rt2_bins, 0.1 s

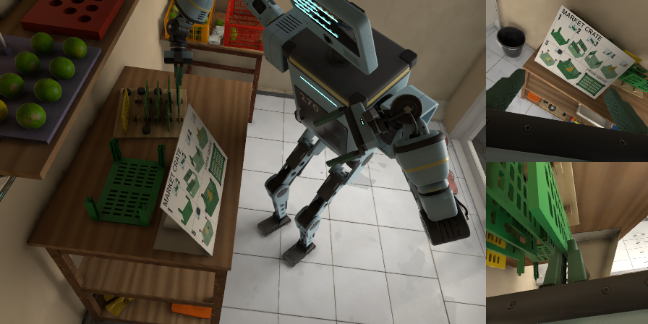R 378 -507 146, 36 56 -75, -85 53 -1, 4. L 366 209 444, 66 -45 -61, -42 -89 20, 110. Base. Camera 992 560 1145, -45 -46 -77, -79 61 10

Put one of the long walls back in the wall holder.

0 128 128 126 128 128 128 254 128 128 128 128 128 128 0 128 128 128
